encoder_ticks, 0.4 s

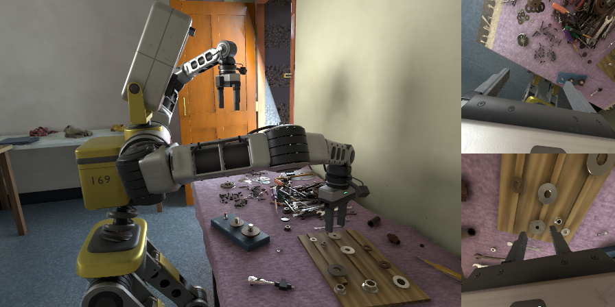R joints 102 22 -117 67 -70 74 -75, 553 -154 57, -1 0 -100, -91 -41 1, 46. L joints 157 51 -121 98 -48 110 -119, 340 271 373, 0 0 -100, 31 -95 0, 110. Torso joints 351. Base. Camera 119 -818 472, 19 95 -25, 98 -21 -4
3203,2298,714,2810,1249,2893,1199,46,3839,2630,676,3167,1507,3297,698,110,351,0,0,2048

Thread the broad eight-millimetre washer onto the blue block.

3194,2296,711,2808,1242,2881,1202,46,3838,2630,676,3167,1507,3297,698,110,351,0,0,2048
